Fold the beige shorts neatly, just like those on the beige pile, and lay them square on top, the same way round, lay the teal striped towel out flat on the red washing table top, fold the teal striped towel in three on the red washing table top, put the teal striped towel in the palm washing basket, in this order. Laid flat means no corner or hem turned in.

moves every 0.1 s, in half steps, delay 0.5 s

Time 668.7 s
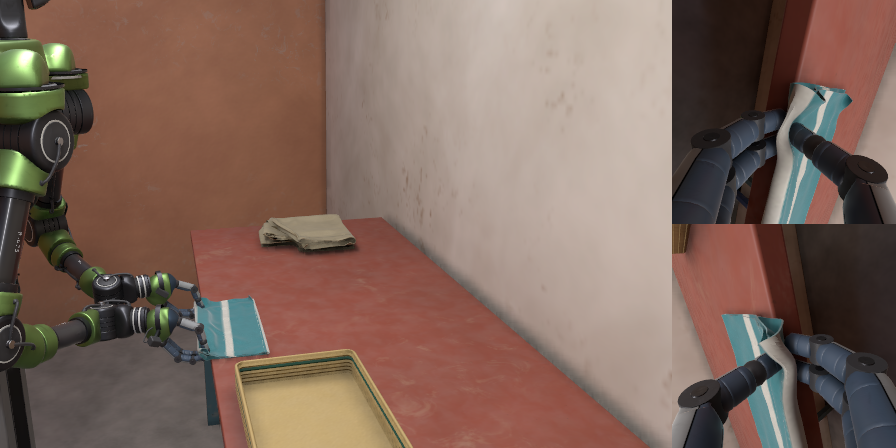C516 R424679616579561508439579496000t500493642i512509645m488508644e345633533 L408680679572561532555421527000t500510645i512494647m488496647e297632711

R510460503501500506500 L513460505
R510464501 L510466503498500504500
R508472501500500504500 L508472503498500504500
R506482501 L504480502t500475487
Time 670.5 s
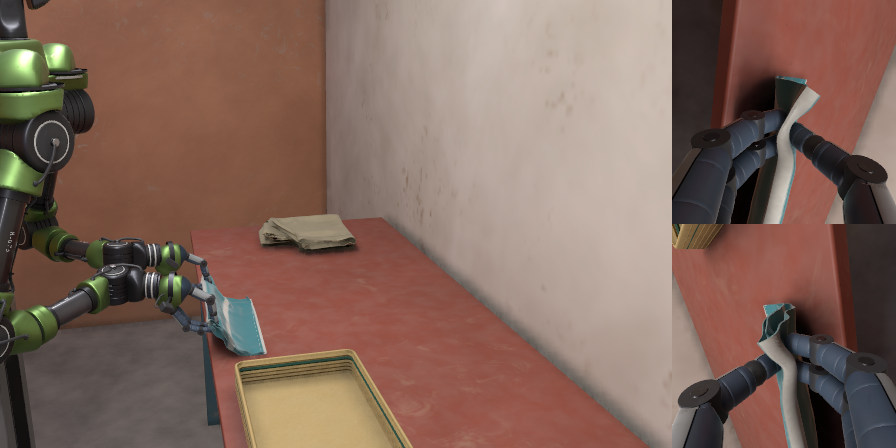C516 R431662618572569507431573495000t500493642i512509645m488508644e339634536 L414662681567568529562427530000t500510645i512494647m488496647e293632705

R550434512499500510500 L550434514497500510500
R556432514499500510500 L554434514495500511500
R560434513499500510500 L558434516495500509500
R562436515499500512500 L560434517495500509500
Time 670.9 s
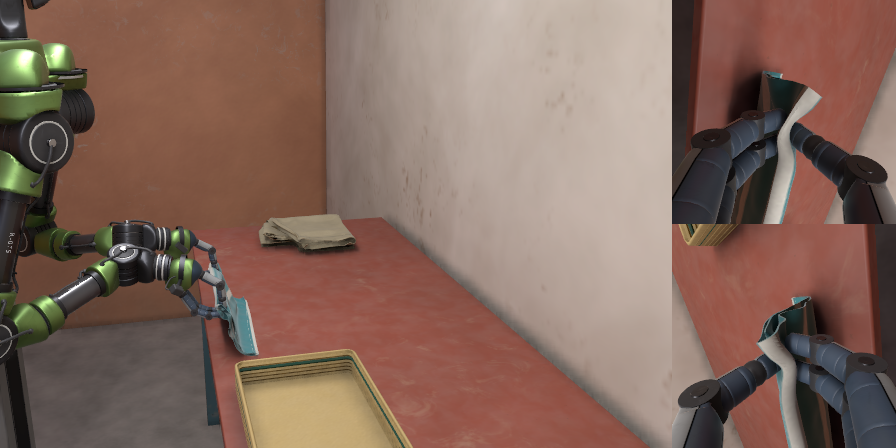C516 R437651619568573507427568495000t500493642i512509645m488508644e338637546 L420651682562573527566432532000t500510645i512494647m488496647e297636695

R562438515499500512500 L562436517495502511500
R562442515499498510500 L562442517497502510500
R564446515499498508500 L564446517497500508500
R564450515499500508500 L562450517497500506500
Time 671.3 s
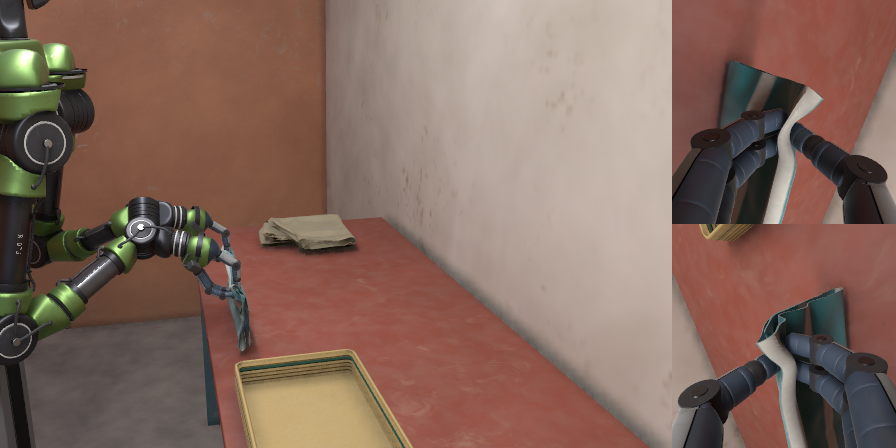C516 R445641621563577506423564495000t500493642i512509645m488508644e343641557 L428642685558577526570437533000t500510645i512494647m488496647e307640689

R562454515499500508500 L560454517497500506500
R558458514 L558460518497500506500
R556462514501500506500 L556464516497500506500
R552468512501500506500 L552468514
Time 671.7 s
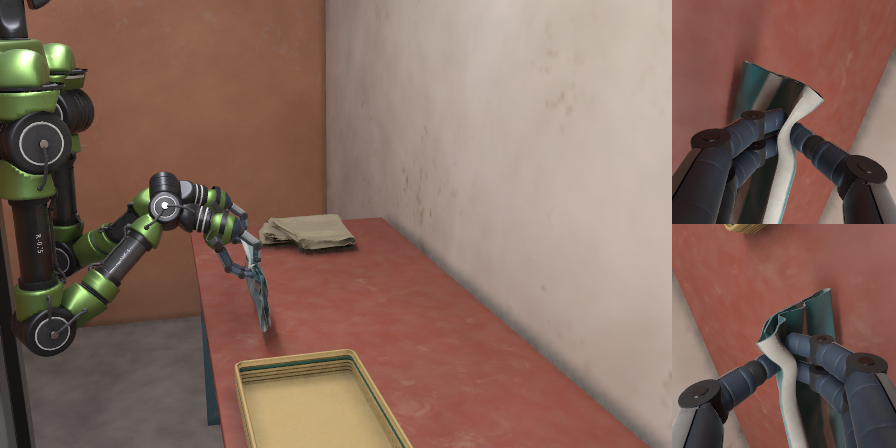C516 R456631624557582506419558494000t500493642i512509645m488508644e356644572 L439631687553582523574442535000t500510645i512494647m488495647e326644682

R549472511501500506500 L548472513498500504500
R541478509 L542478511498500504500
R535482508500500502500 L533480510
R521488504500502502500 L519488506
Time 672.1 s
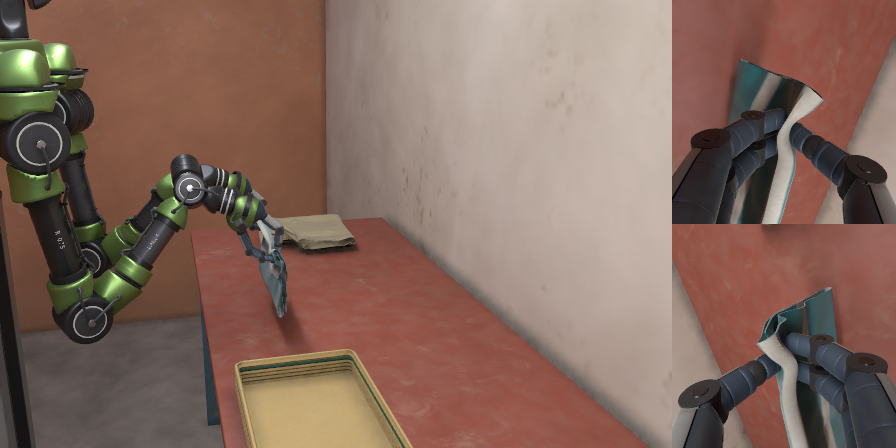C516 R469622628553585506416553493000t500493642i512509645m488508645e374642586 L452622691549585521577447536000t500509645i512494647m488495647e350642679

hold
R500498500
L498498500
L498498500500498500500
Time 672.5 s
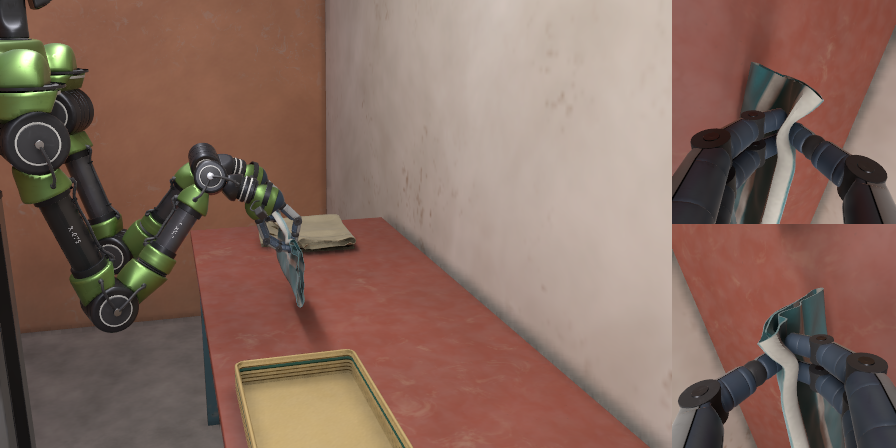C516 R477618630550586506414550493000t500493642i512509645m488508645e382639591 L460618693547586520578450536000t500509645i512494647m488495647e359639679

hold
hold
hold
hold
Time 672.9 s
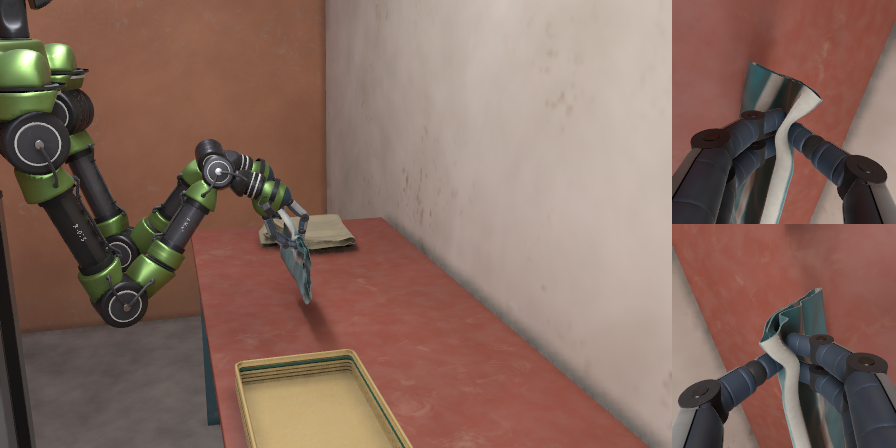C516 R479616630549587506413550494000t500493642i512509645m488508645e386638593 L463617694546587519579450536000t500509645i512494647m488495648e362638679

hold
hold
hold
B500496500
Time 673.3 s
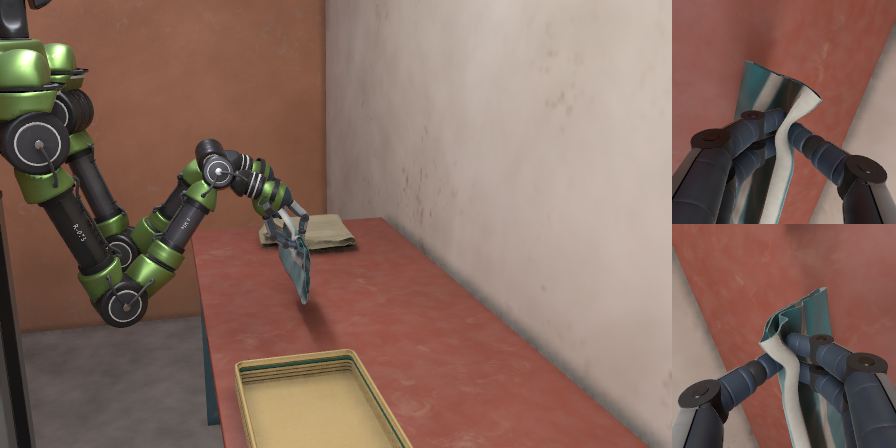C516 R480617631549587506413550494000t500493642i512509645m488508645e386638593 L463617694546587520579450537000t500509645i512494647m488495648e363638679

B500488500
R497500494500500500500 B500479500
B500471500
B500464500
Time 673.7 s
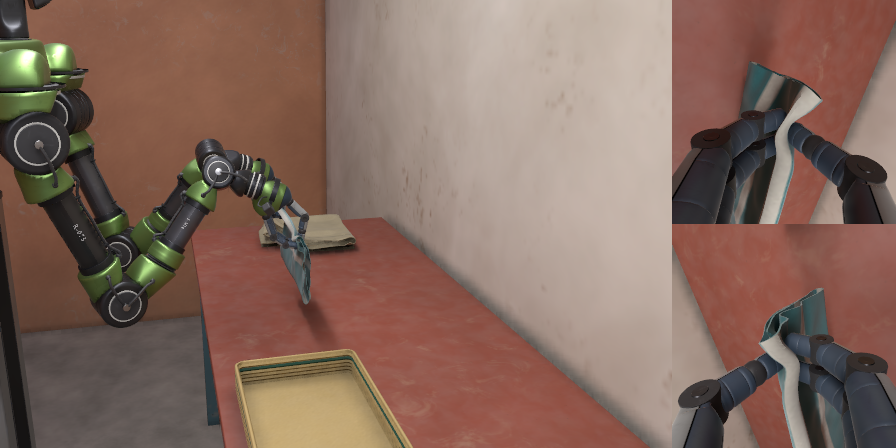C516 R480617631549587506413550494000t500493642i512509645m488508645e386638593 L463617694546587520579450537000t500509645i512494647m488495648e363638679

L499498494500500500500 B500457500
B500450500
B501445500
B501440500
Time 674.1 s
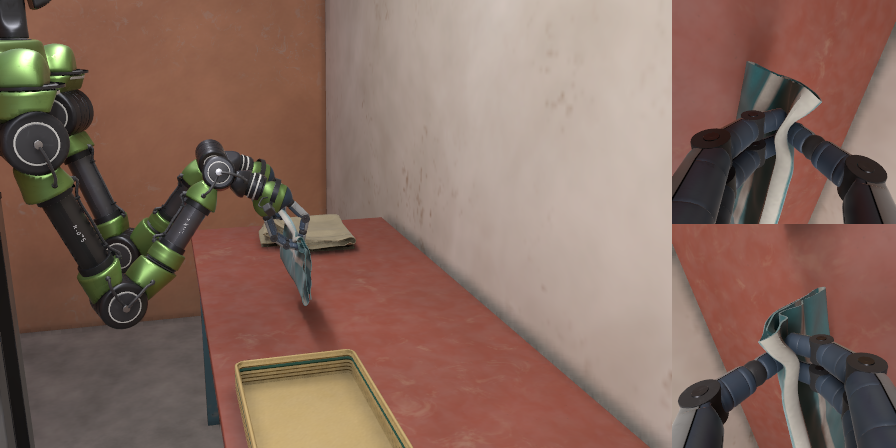C516 R481616625549587505413550493000t500493642i512509645m488508645e388638584 L464617688546587519579450537000t500509645i512494647m488495648e365638671

R500500496 B500436500
B500434500
R498498496 B500432500
L496500500 B500431500
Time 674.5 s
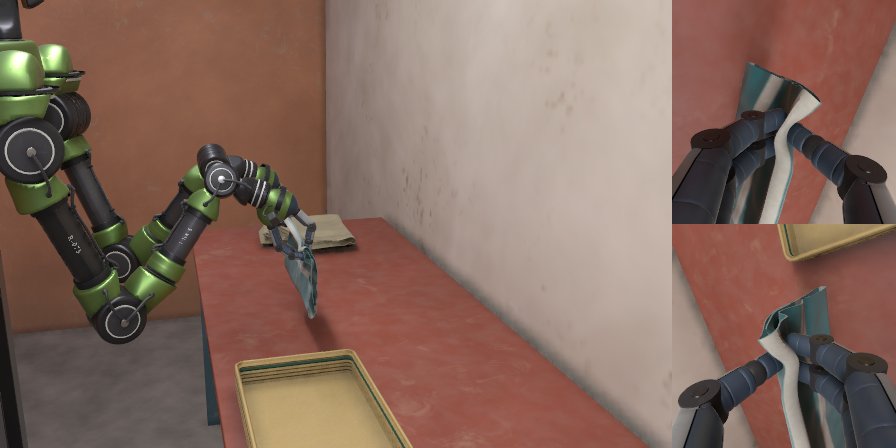C516 R486617605549587505413549493000t500493642i512509645m488508645e393638564 L469616668546587519579450537000t500509645i512494647m488495648e370638651

B500431500
B501432500
B501434501
B500438500
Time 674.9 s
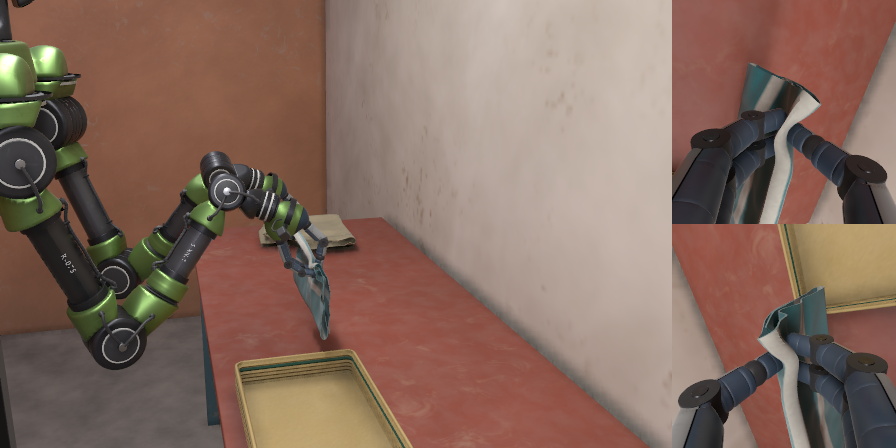C516 R492617581549587505413549494000t500493642i512509645m488508645e399638543 L476616644546587519579450537000t500509645i512494647m488495648e376638630

B500442500
B500447500
B500453500
B500460500
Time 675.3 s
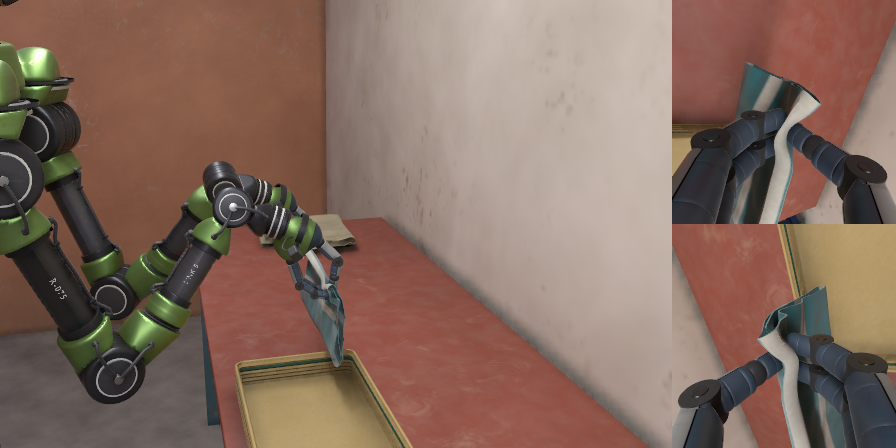C516 R501616548549587506413549494000t500493642i512509645m488508645e408638507 L484616611546587519579450537000t500509645i512494647m488495648e385638593

B500468500
B500475500
B500483500
B500492500
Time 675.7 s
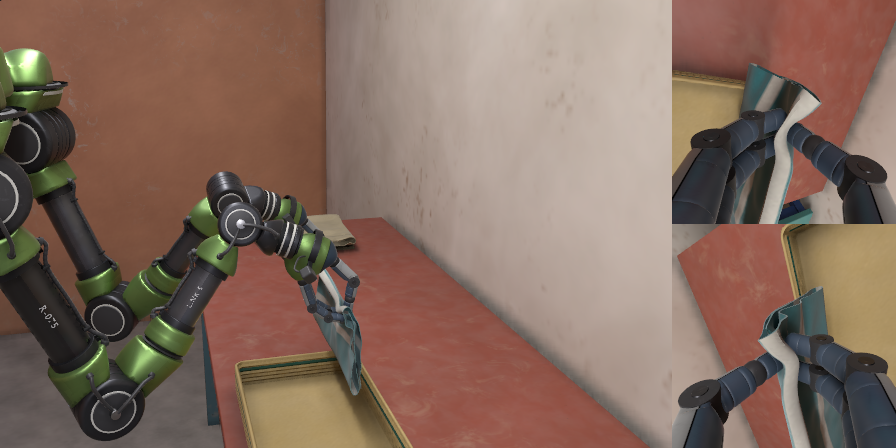C516 R507616526549587506413549494000t500493642i512509645m488508645e413638488 L490616589546587520579450537000t500509645i512494647m488495648e390638575

hold
hold
L496500502
hold
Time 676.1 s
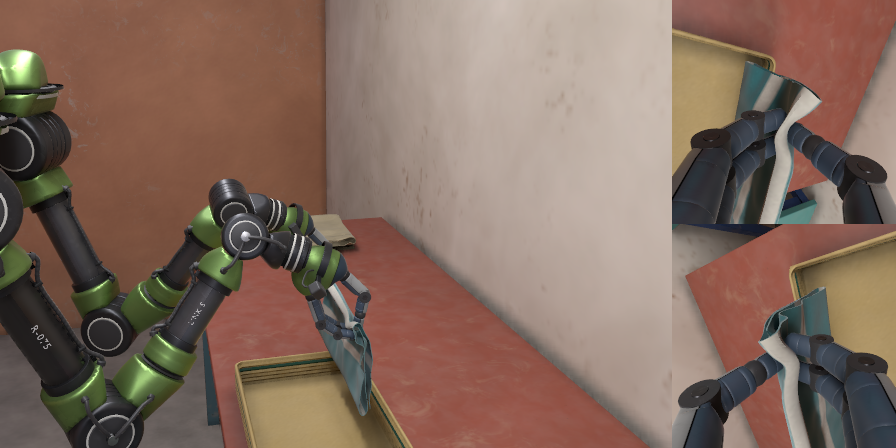C516 R510617511549587506413549494000t500493642i512509645m488508645e417638474 L494616575546587520579450537000t500509645i512494647m488495648e394638561

L500498496
hold
hold
hold
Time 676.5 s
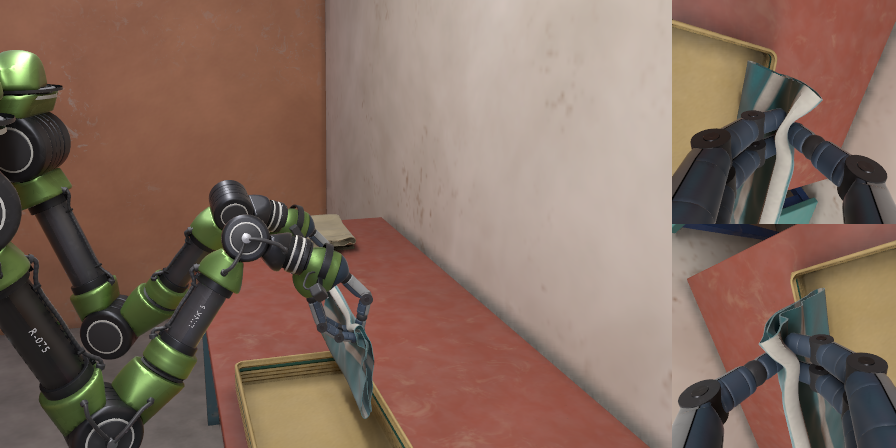C516 R511616510549587505413549493000t500493642i512509645m488508645e417638472 L494617573546587519579450537000t500509645i512494647m488495648e394638559

hold
hold
hold
R504500500500500502500 L504502500498500502500
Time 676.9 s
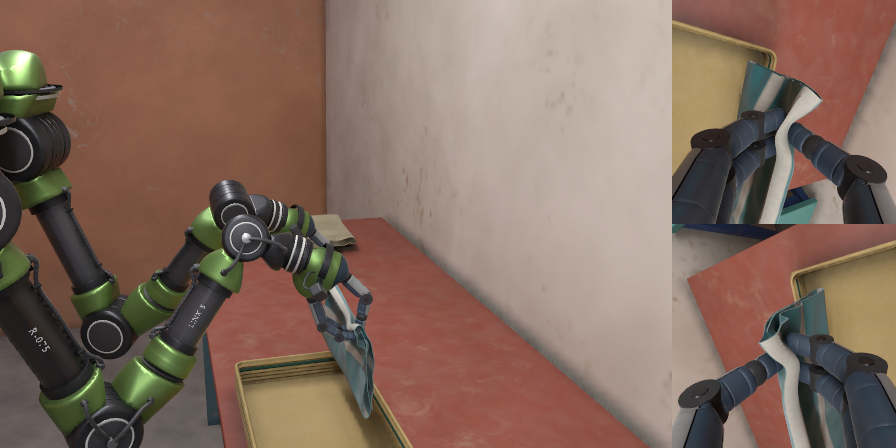C516 R511617510549587505413549494000t500493642i512509645m488508645e417638472 L494616573546587519579450537000t500509645i512494647m488495648e394638559

R512502501500500504500 L510504503498500504500
R518506502499500508500 L517508504497500506500
R523510503499500510500 L523510505495500509500
R527514503499500512500 L525512505495500511500
R529514505499500512500 L527514505495500511500
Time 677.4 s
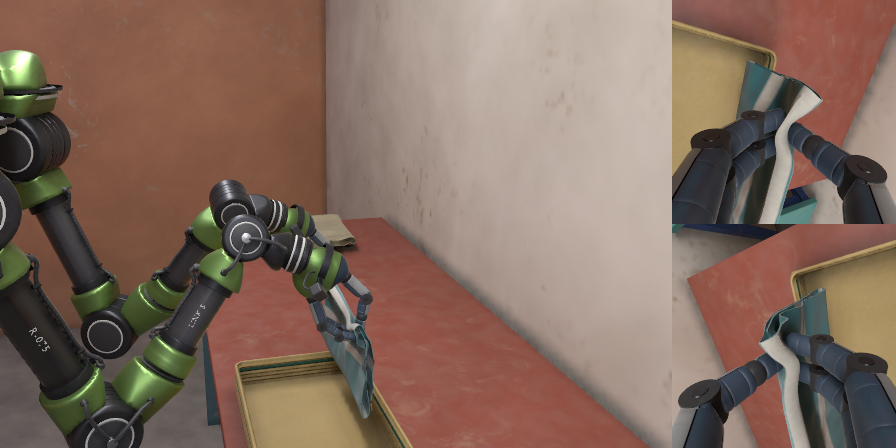C516 R511616510549587505413549494000t500493642i512509645m488508645e417638472 L494616573546587519579450537000t500509645i512494647m488495648e394638559

R527518505500500514500 L527518505493500513500
R525518503500500514500 L525520505493500513500
R522522502500500514500 L521522506493498513500
R518524502500500514500 L517524504493498513500
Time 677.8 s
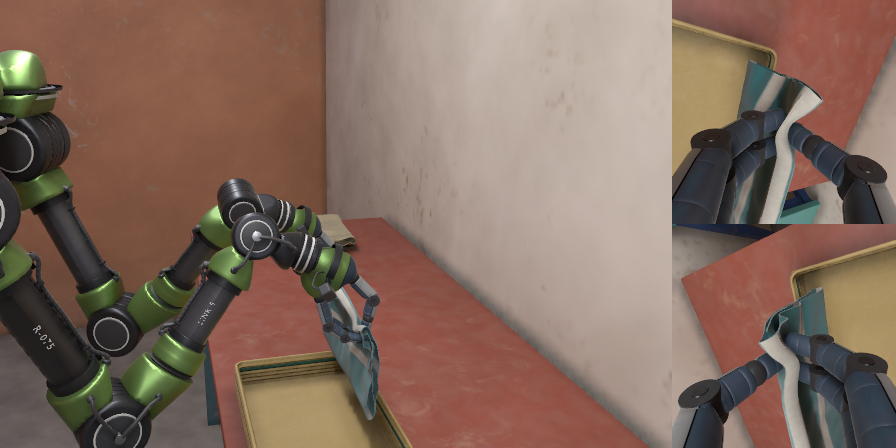C516 R514618511545589505411546493000t500493642i512509645m488508645e421636473 L497618574542589518581454537000t500509645i512494647m488495648e398637559

R514528502500500514500 L515528504493500513500t500476487
R514530502499502512500 L513530505493500511500
R512532503499502512500 L513532505495500511500
R510534503499500512500 L510534503495500511500
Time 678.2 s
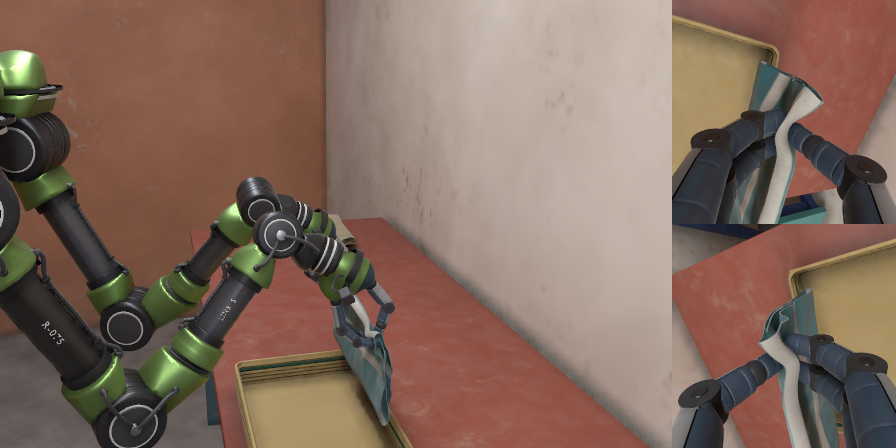C516 R519621512537593505407537492000t500493642i512509645m488508645e427633475 L503621575534593514584463539000t500509645i512494647m488495648e405633560

R508534501499500512500 L508534503495500511500
R506534501499500510500 L506534503495498509500
R504532500499500508500 L504532502495498509500
R502530500499500508500 L502530502497500506500
